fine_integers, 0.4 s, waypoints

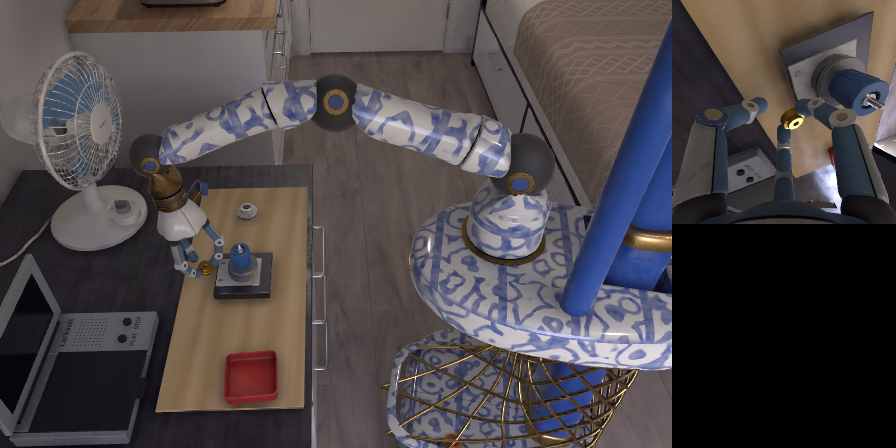R 632 138 66, -20 4 -98, -79 59 19, 34, tips 0 -30 147, 21 11 148, -19 11 148. Base. Camera 211 856 911, 15 -71 -69, -98 -20 -1
63162,13799,6603,13459,-26526,-1937,3402,0,-3001,14653,2051,1140,14773,-1867,1075,14760,0,0,0

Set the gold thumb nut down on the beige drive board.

62851,17489,6773,14320,-27844,1931,1998,0,-3018,14656,1170,1026,14495,-936,1060,14464,1,-4,-2
